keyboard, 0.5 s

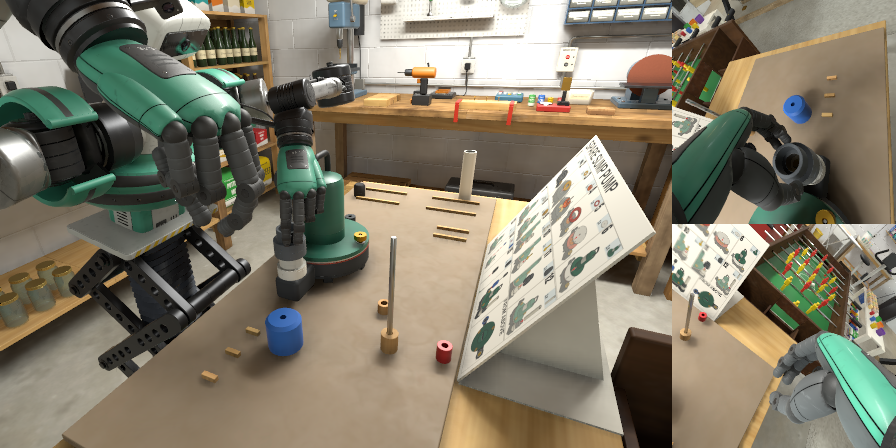R -104 129 293, 0 100 0, 94 0 -34, 16, tips 15 32 124, 24 63 125, 6 62 125, -10 40 66, -22 39 59. L -87 288 584, -9 99 7, -21 -9 97, 48, tips 15 -16 124, 23 -78 126, 6 -79 125, -10 -40 65, -22 -39 59. Base. Camera 1254, -1 43 90, 100 3 0

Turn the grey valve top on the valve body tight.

L> d1 q36 x10 thumb 0 -3 0 index 0 8 0 middle 1 6 -1 little 0 0 1
